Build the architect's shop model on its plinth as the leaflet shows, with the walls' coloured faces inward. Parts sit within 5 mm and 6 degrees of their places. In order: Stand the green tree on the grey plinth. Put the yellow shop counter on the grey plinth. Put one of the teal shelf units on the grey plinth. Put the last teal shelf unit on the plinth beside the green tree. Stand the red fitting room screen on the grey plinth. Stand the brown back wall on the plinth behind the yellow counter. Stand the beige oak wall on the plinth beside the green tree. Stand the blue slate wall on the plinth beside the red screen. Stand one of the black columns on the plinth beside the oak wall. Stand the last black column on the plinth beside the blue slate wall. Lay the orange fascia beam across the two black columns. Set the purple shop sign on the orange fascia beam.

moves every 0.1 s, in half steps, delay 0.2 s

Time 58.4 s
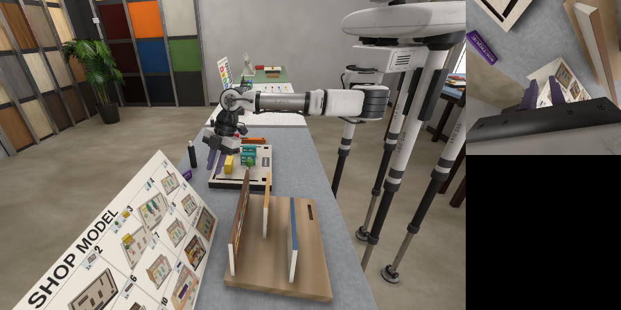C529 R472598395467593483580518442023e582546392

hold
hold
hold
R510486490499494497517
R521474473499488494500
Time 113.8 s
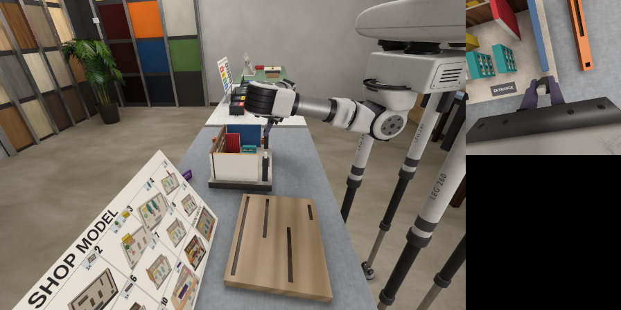C529 R528611492464593506516499599021e513544406

hold
R500500500500500500515
hold
hold
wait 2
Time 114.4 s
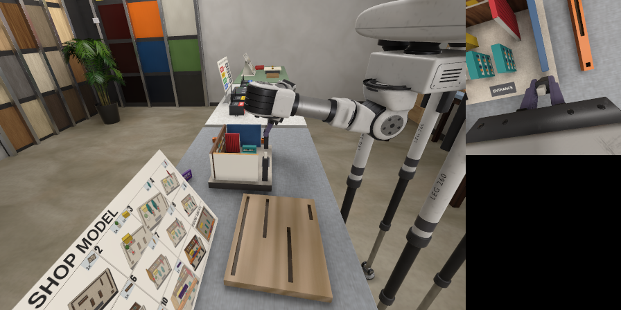C529 R528611492464593506516499599021e513544406

hold
hold
hold
hold
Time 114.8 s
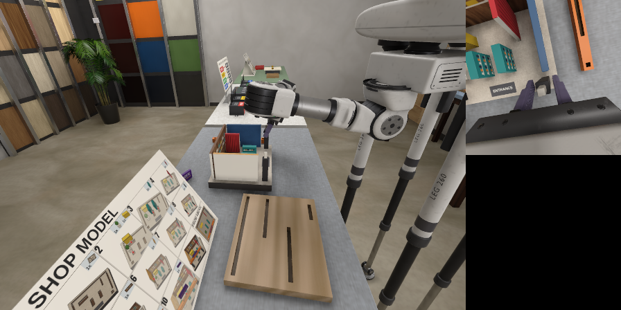C529 R528611492464593506516499599036e513544406

hold
hold
R500478500
R500450500
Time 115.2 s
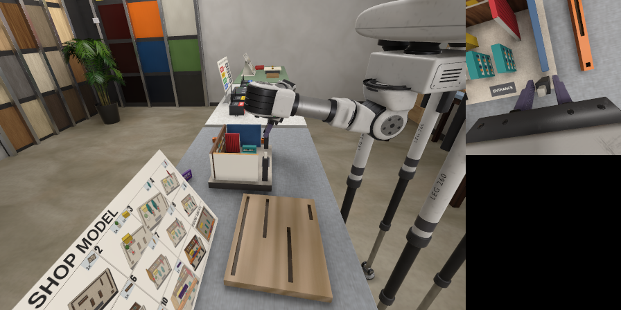C529 R528611492464593506516499599036e513544406

R499418502
R492406509500500500520
R469422537503500499500
R446450567504500498500
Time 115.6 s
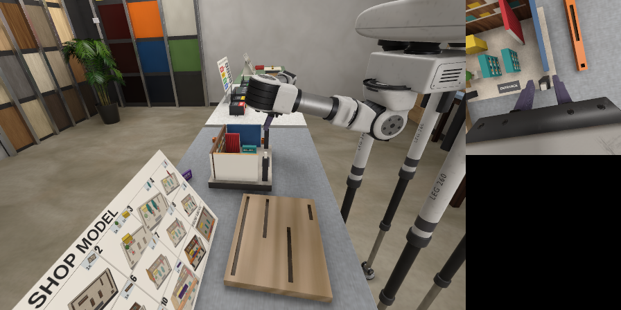C529 R528600492464593506516499599036e514540405

R432478587507502493500
R429494592510502492500
R429504592512502494500
R430514590512502496500
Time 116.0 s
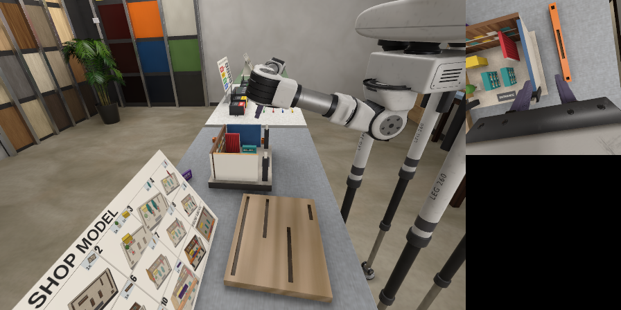C529 R517590506467594510516495599053e515536410

R437542578506500499500
R448574561499498502500
R462598544493498507500
R473610528490498510500
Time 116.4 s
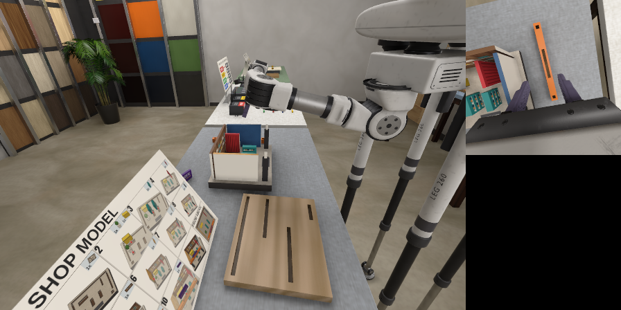C529 R504596522469594514516490598056e515542421

R484614513489498509500
R490610508491496506500
R495590504
R499566502499500502500
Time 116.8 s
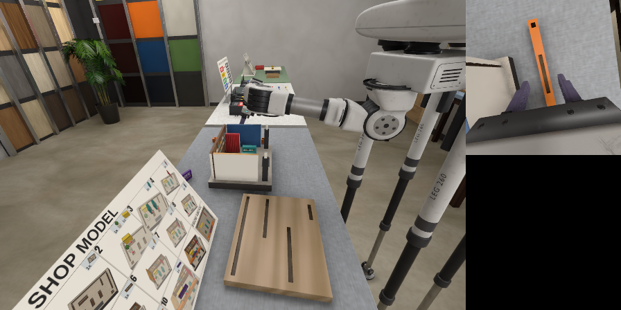C529 R499617527465593507515498599056e516552432

R498534499
hold
hold
R494518501
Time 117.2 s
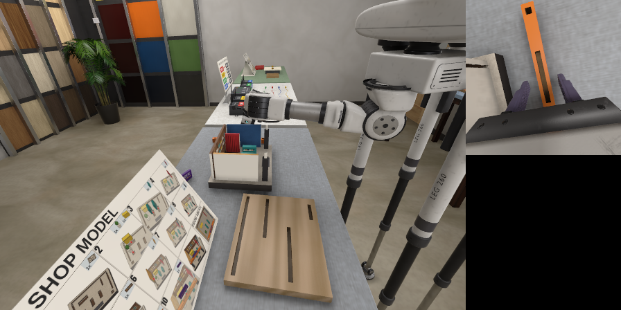C529 R498628528463593506514499599056e516558435

R489534502500500500464
R486540503
R489530502
R493516503
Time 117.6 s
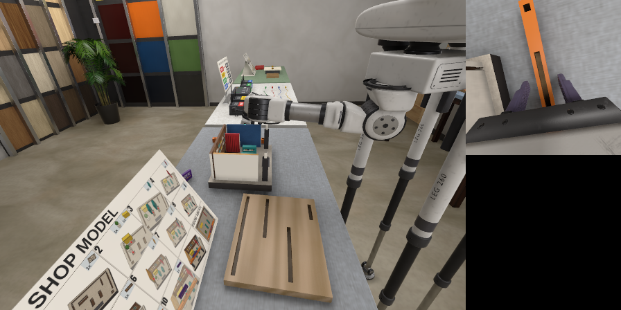C529 R497633528463593506514499599056e517560435

hold
R500500500
hold
hold
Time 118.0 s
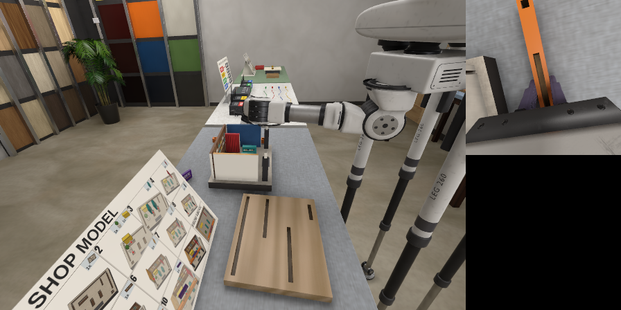C529 R496636528463593506514499599025e517563436

R500500500500500500493
R500500500500500500504
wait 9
R500478500500502500500
R500450500500506500500
R499416502500516500500
R502396501500526500500
R499384502500534500500
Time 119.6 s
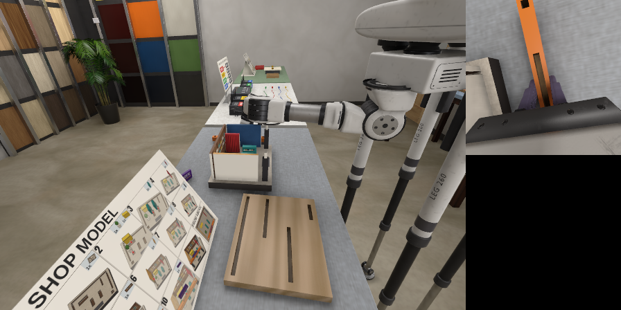C529 R496632528463593506516499599025e516560435

R502386501500540500500
R501390498500542500500
R506398492500542500500
R510408478500540500500
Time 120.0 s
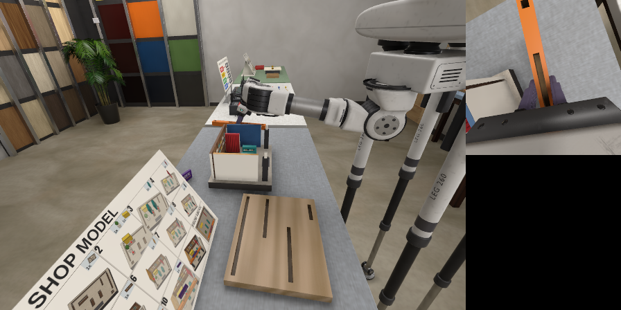C529 R496610528466593514537500593025e516549429

R517422461500540500500
R523440443500540500500
R526458431500540500500e489498414
R531478424498540499500e490508408
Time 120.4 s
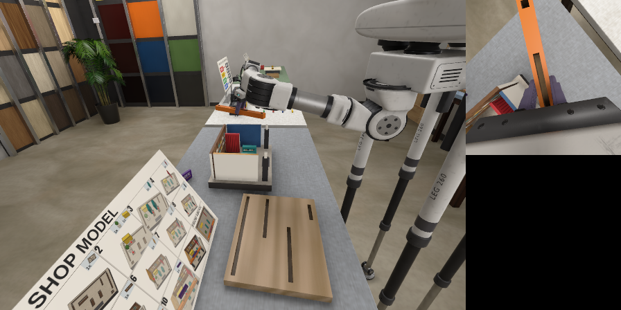C529 R498591524471593524563500578025e515541419

R531492420498540499500
R532498418498540499500
R534500416501542498500
R535502415499542497500
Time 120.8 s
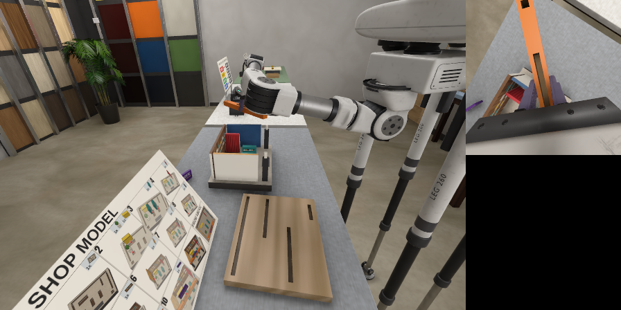C529 R504585510478593530582500557025e513541401

R533502413498540499500
R535502410498540499500
R538502407500540500500
R539504401501540498500
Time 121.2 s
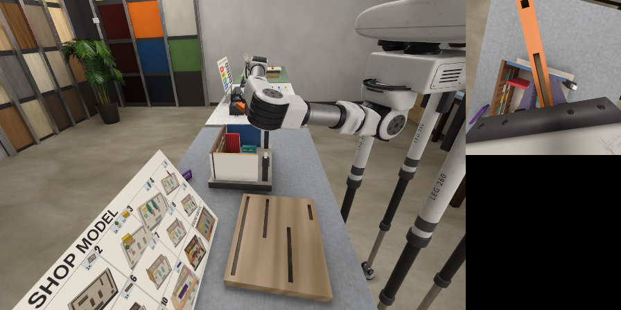C529 R511585493488593535595500531025e515546382

R542506398498540499500
R542518398498538499500e539558408
R539532405498534499500e541564419
R526544435499524497500e534554441
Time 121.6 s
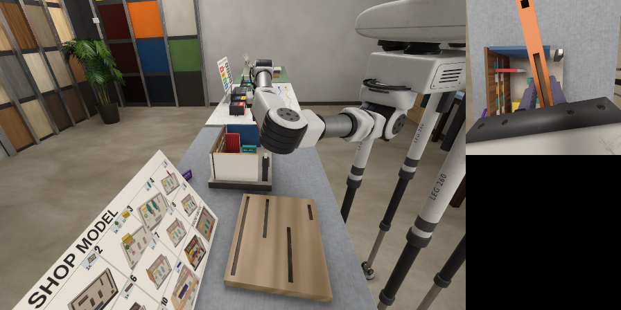C529 R519585473498593537600501504025e521552362

R513546467499514497500
R504532491498506499500
R501516498
hold
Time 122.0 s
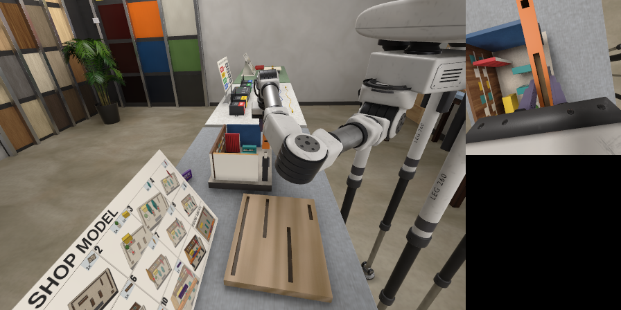C529 R524593459505593537599501485025e528563350

hold
hold
R500502500
R500504500
R502508501
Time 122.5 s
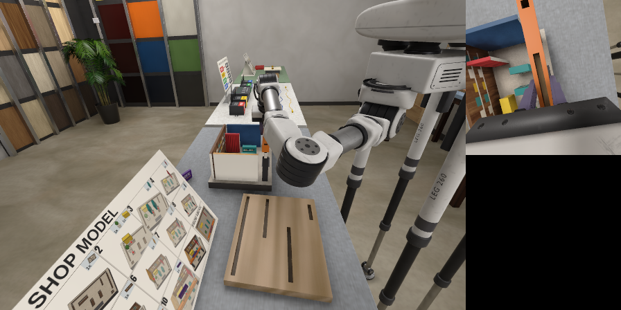C529 R524595459505593536599500485025e528564350

R502508501
R500508500
R500508500
R500510500
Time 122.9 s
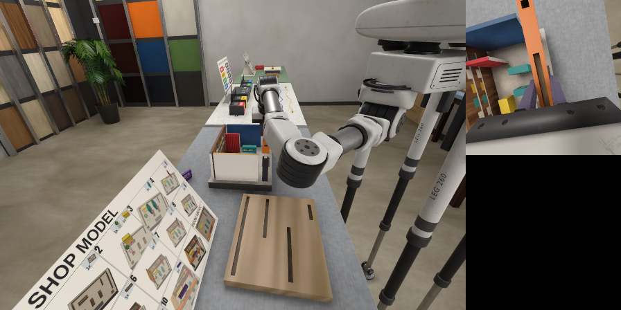C529 R524596459505593536599500485025e528565350

R500510500
R500512500
R500512500
R500510500
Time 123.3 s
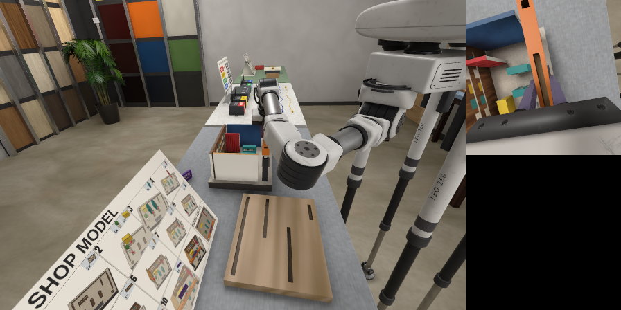C529 R524599459505593536599500485025e528566350

R500510500
R500512500
R500512500
R500510500
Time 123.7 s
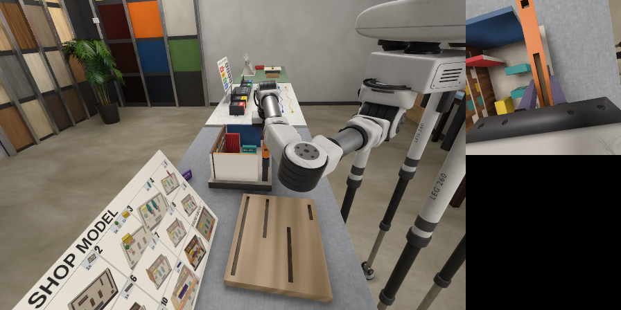C529 R524601459505593536599500485025e528567349

R500508500
hold
R500502500
hold
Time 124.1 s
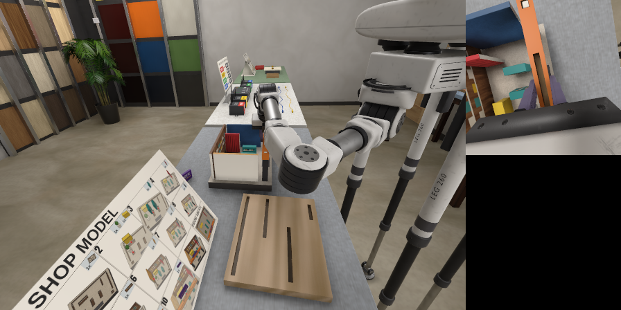C529 R524603459505593536599501485025e529568349

hold
R500502500500500500514
hold
hold
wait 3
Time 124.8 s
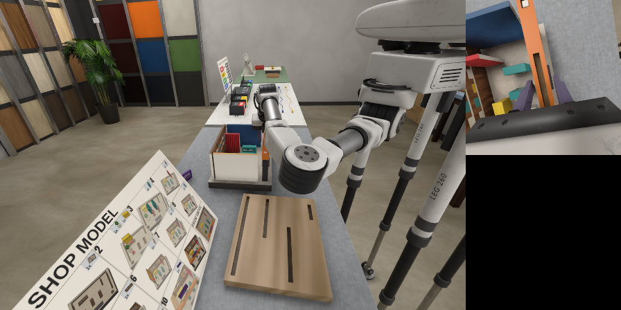C529 R524603459505593536599501485039e529568349

R500478500
R496454499
R471440492498502503500
R441442483494506505500
R411458477489508509500
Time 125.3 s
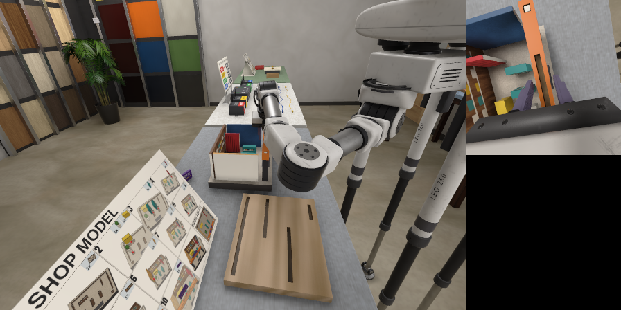C529 R524599459505593536599501485039e528566349

R394476473487508515500
R388490471482508522500
R385494469481508528500e491472516
R384498471481508531500
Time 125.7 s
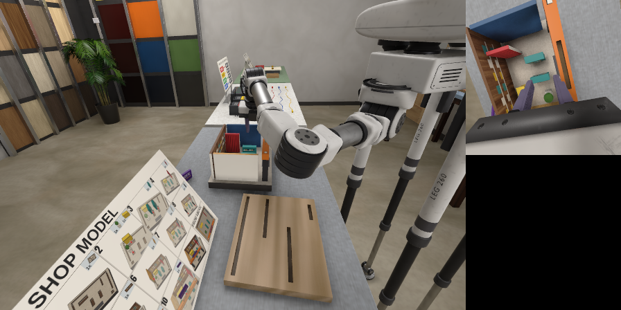C529 R508590455501595530598506480039e527558351

R382500470481508531500
R384500471482510529500
R386500472485510526500
R387502473489512516500
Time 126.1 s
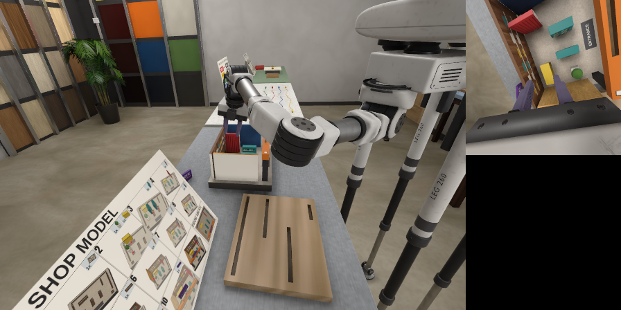C529 R485589449483597518594521473039e525553355

R387504473491512506500
R391512475495514494500
R396524474493514485500
R405542476492514480500
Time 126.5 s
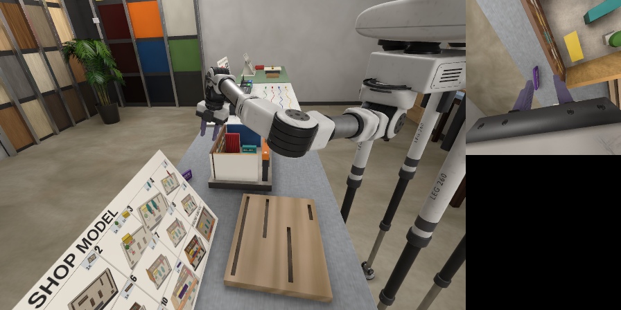C529 R462589443474596511588528463039e523550359

R414560480492514477500
R429578483490512479500
R444594486491512482500
R462602488492510487500
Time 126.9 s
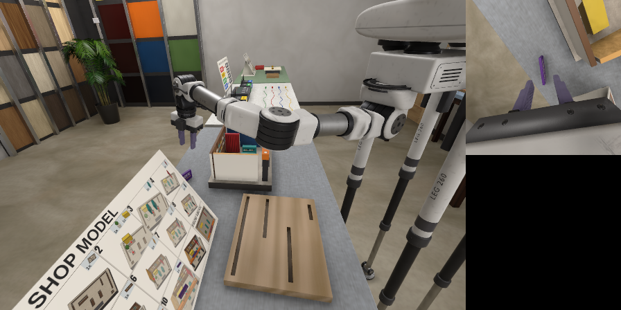C529 R443597438488599508587515453039e517553372

R476604493491510492500
R488586496492508497500
R496562499
R498532499
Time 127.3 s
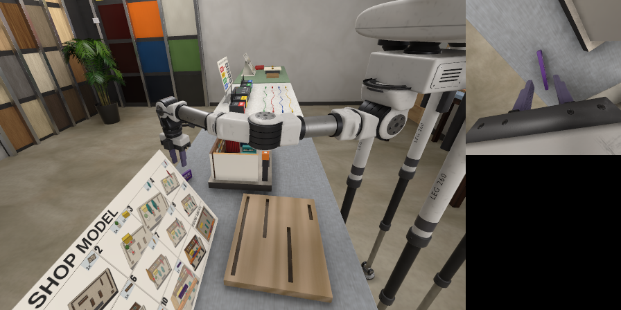C529 R434616435499600503584502446039e512561385

hold
hold
hold
hold
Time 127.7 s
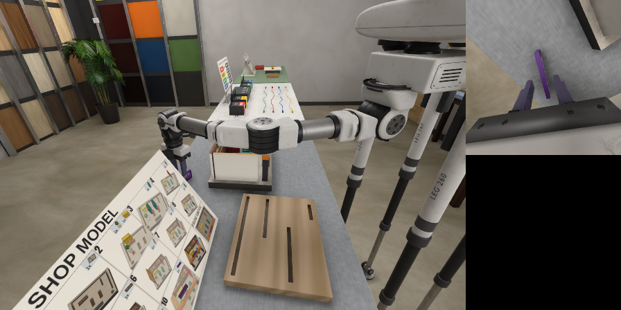C529 R434624435499600501583501445039e512565387

R500520500
R500540500500500500468
R499546502
R499536502
R500520500
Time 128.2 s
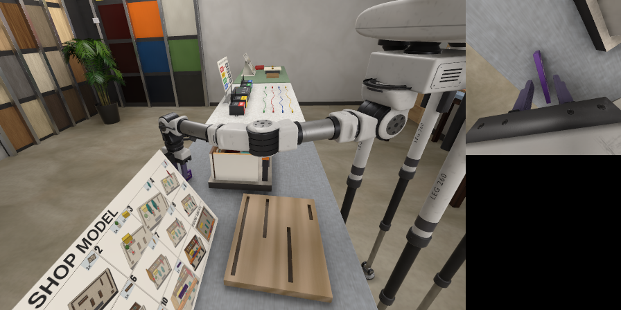C529 R434629435499600501583501445039e512567387

hold
hold
hold
R500500500500500500497
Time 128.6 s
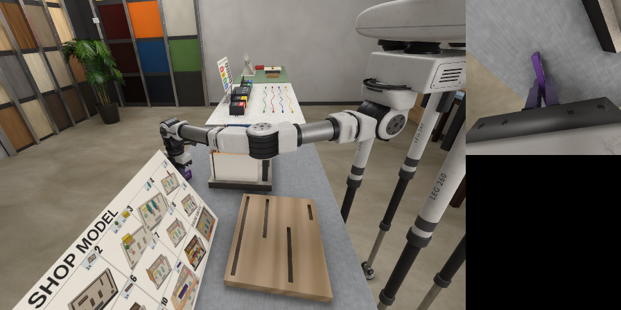C529 R434633435499600500583501445009e512569388

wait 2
R500478500
R500454500
R502424501500496500500
R507404500501494498500
R512392504501492498500
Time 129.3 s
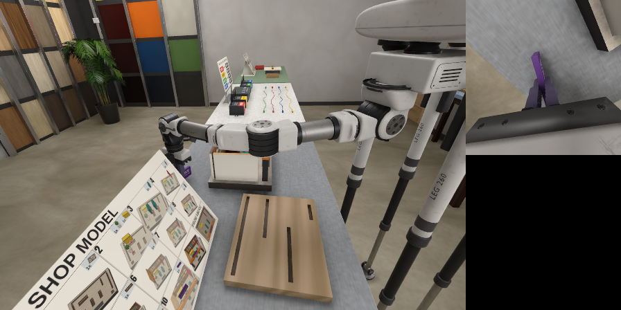C529 R434627435499600501583501445009e512567387

R519390504501490498500e501454491
R529392508501490498500
R539396510501490498500
R554406513501488498500
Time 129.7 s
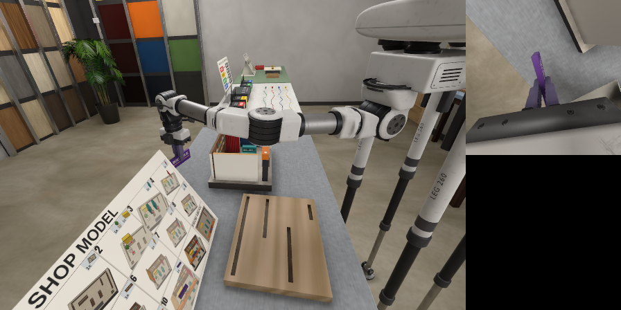C529 R437605436500600501587501450009e512557386

R567416515501488498500
R582432518503488499500
R594448522503488499500e526454448
R604470526501486498500e528460449
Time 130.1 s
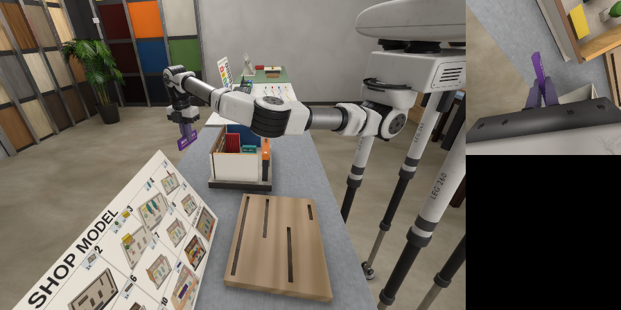C529 R448587439500600502590501457009e515549380

R608486526502486497500e524472455
R610496527502488497500e518490459
R610500527502488497500
R610502527504488498500
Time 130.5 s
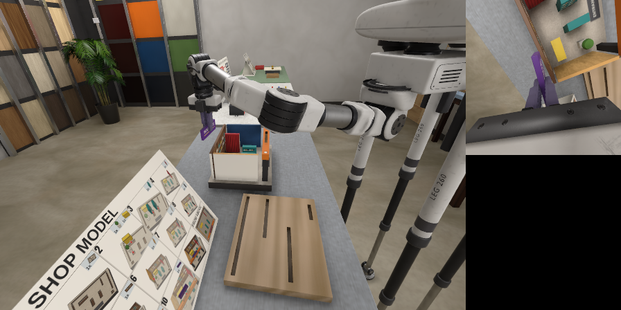C529 R469581444500600504594502466009e520541369

R610500527504488498500
R610502527503488499500
R610502527501488498500
R610506527502488497500
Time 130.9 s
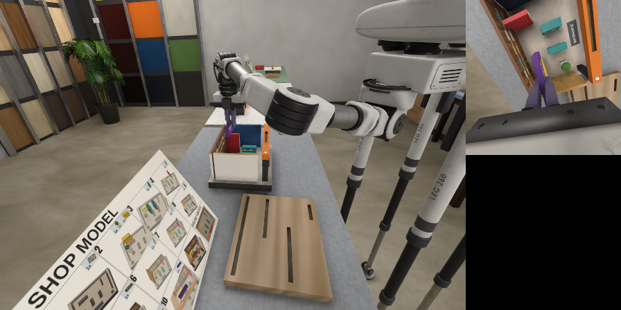C529 R491581449500600506596501474009e523540363

R607512528502490497500
R604522528503492499500e497502505
R595532524503492499500e490518508
R564538517e487528508
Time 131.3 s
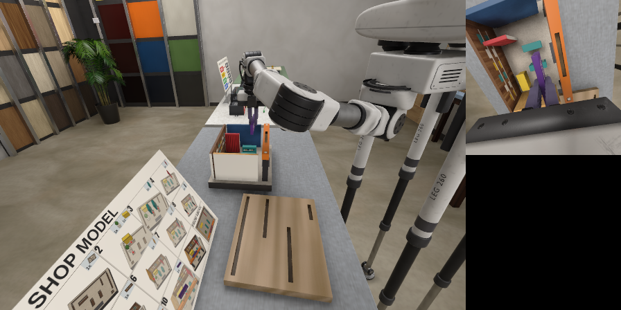C529 R513583455500600507598501481009e525537361

R530540509e491522506
R509528504e496512502
R503514499e499506497
Re500504500
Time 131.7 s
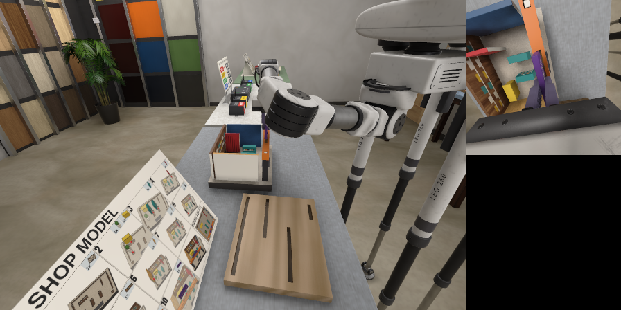C529 R524590458500600508599501484009e523541362

hold
R499500502500498500500
hold
hold
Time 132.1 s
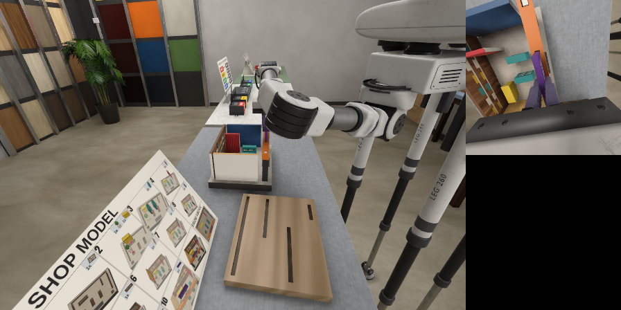C529 R524591458500600508599501484009e523541362

hold
R500502500
R501504503
R502506504
R501508503501500498500
R500510500
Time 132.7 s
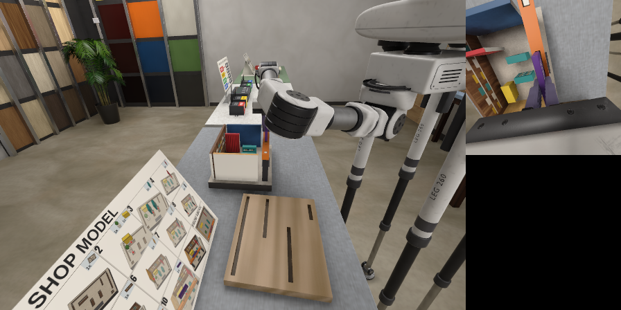C529 R524591458500600508599501485009e523541363

R500510500
R500508500
R499506497
R499506494
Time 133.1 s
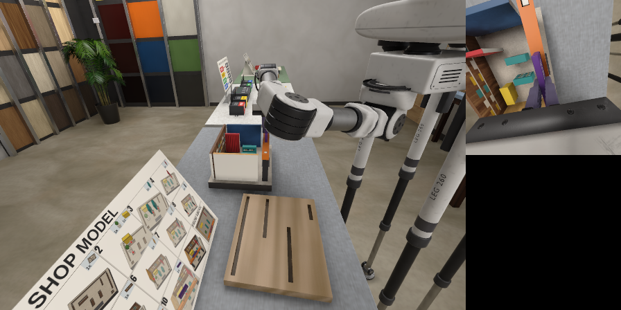C529 R524593458501600509599500485009e523543363

R499506494
R500508500497500501500
R500510500493500500500
R501510503492500502500
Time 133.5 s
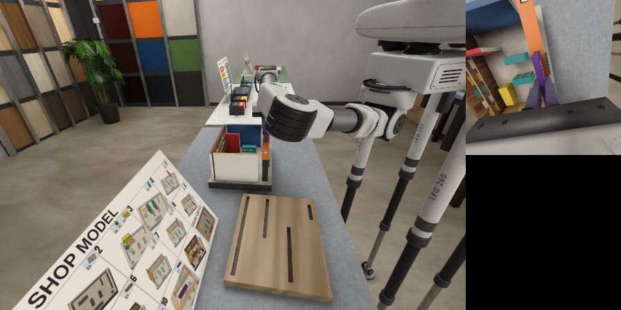C529 R524595458501600509599501485009e523543362

R501508503492500502500
R501506503492500502500
hold
hold
